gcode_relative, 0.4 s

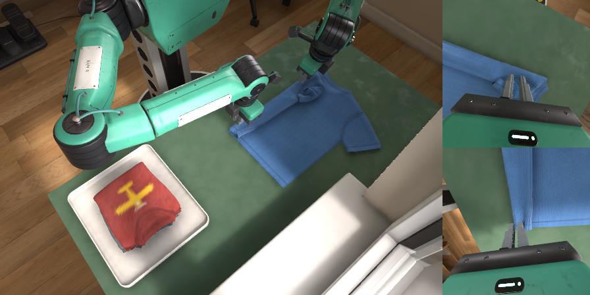R 456 -130 55, -15 2 -99, 99 -6 -15, 7. L 489 119 59, -24 1 -97, -10 99 4, 13. Base. Camera 834 -524 846, -38 32 -87, 69 72 -3

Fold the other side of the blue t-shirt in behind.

T1 G91 G1 X-6.4 Y0.6 Z-22.7 A-0.2 B-3.0 C0.0 S10.3
T2 G91 G1 X-12.4 Y1.4 Z-24.5 A-1.0 B-4.5 C-4.3 S13.4
